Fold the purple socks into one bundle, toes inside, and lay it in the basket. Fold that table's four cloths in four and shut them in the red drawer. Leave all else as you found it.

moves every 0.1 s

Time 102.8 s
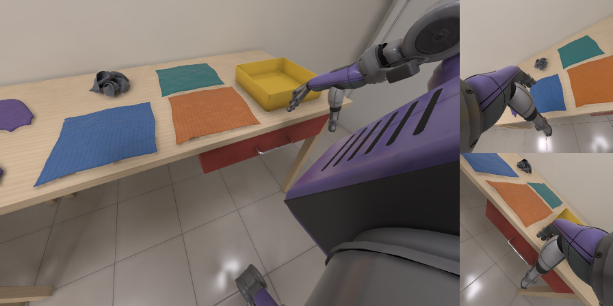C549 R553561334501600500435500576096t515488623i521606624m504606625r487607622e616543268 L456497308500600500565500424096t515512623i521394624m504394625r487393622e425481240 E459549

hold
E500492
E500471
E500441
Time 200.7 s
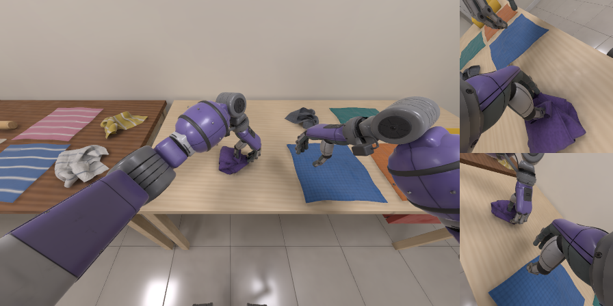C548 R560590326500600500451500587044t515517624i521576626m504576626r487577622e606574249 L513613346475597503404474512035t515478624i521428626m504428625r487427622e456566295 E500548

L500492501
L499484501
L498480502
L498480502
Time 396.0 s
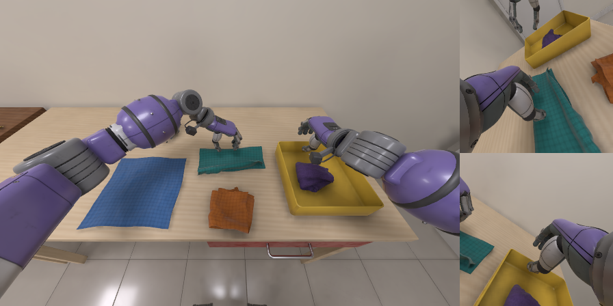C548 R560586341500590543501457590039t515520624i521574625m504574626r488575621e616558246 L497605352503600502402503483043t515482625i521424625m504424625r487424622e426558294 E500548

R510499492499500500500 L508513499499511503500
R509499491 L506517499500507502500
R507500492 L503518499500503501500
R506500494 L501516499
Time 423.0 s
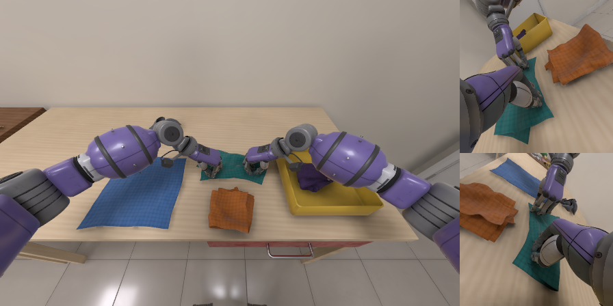C548 R523620333499600500405499532000t516542621i521557624m504558624r488555621e595568273 L483619332500600500400500494000t515458626i521449626m504450626r487453621e407565281 E500548

Rm500498500 L499502501t501490496i499507497m500502498
R501498500 L498500501t502481494i498512495m500505498
R502494499 L497496502t502479492i498514494m500507498
R503489499 L496490503
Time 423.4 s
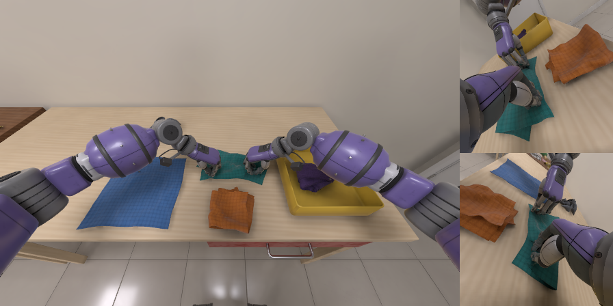C548 R523619332499600500405499532000t516542621i521556624m504558624r488555621e595567272 L482619332500600500400500494000t514455625i521449626m504451625r487453621e407565281 E500548

R503485498 L495485504
R503483498t501509497 L495484504
R504484498 L495484504
R503487498m500497499r500499500 L495486504
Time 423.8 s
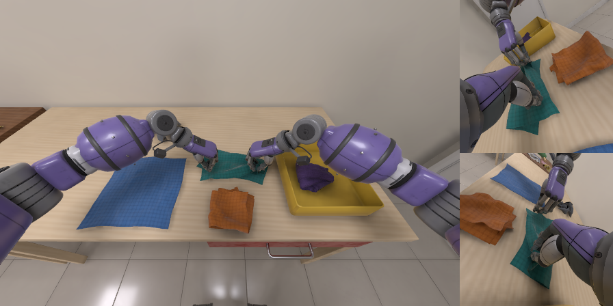C548 R525612332499600500405499532000t516543622i521556624m504558624r488555621e598564272 L480612334500600500400500494000t514455625i521449626m503451626r487453621e406562282 E500548

R502490499i499493498 L496490503t501502500i500501500m501499500r500496500
R501494499
R501498500
Rt501510497m500497499r500499500
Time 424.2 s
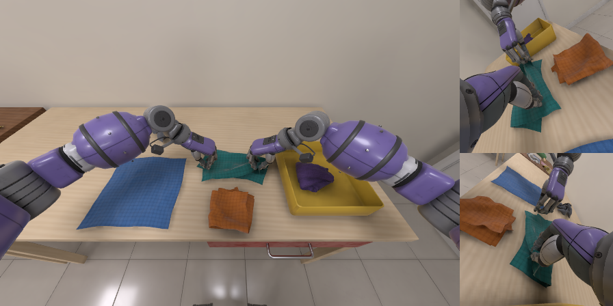C548 R525609331499600500405499532000t516542622i521556624m504557624r488554621e598563272 L479610334500600500400500494000t514458625i521448626m504450626r487449621e405561282 E500548

Lt501498499
Ri500493498 Lm500500499
Rt501510496i500492498m500496499r500499500 Li499502499
Ri500491497 Lt501497499i499503499
Rt501511496m500495499r500499500 Lt501496499
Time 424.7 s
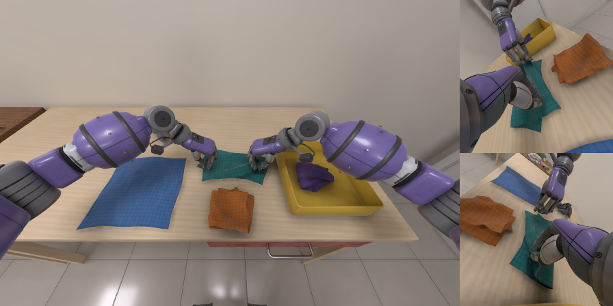C548 R525609331499600500405499532000t516543622i521556625m504557625r488553621e598563272 L479610334500600500400500494000t514458625i521448626m504450625r487449621e405561282 E500548

Rm500495498r500499500 Lt501495499i500503499m500501500
Lt501496499
Ri499491497r500499500
Lt501497499
Rt501512495
hold
hold
Lt501496499
hold
Lt501497499i500502499
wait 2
Lt501496499
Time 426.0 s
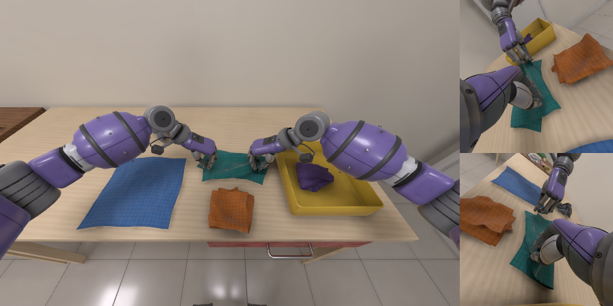C548 R525609331499600500405499532000t516542623i521556625m504556625r488551621e598563272 L479610334500600500400500494000t514457625i522448626m504450625r487449621e405561282 E500548

Li500503499
hold
hold
Li499503499
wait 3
Lt500497498
Li500503499
hold
Lt501495499
hold
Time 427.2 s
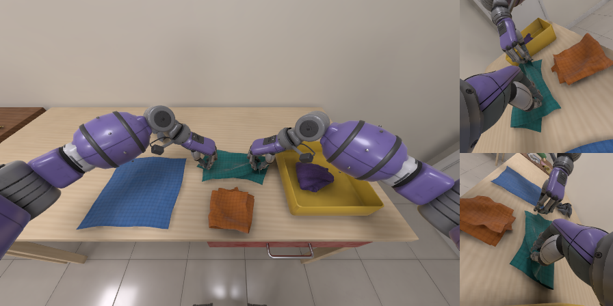C548 R525609331499600500405499532000t516542623i521556625m504556625r488551621e598563272 L479610334500600500400500494000t514458624i522448626m504450625r487449621e405561282 E500548

L501500499500498500500t501498499i500501499m500499499r500499500
L501500498500495500500t500501500i500499500m500497500r500498500
L502500497500492500500t500508500i500491501m500492501r500492500
L503501496500491500500t500504500i500497500m500496501r500496500
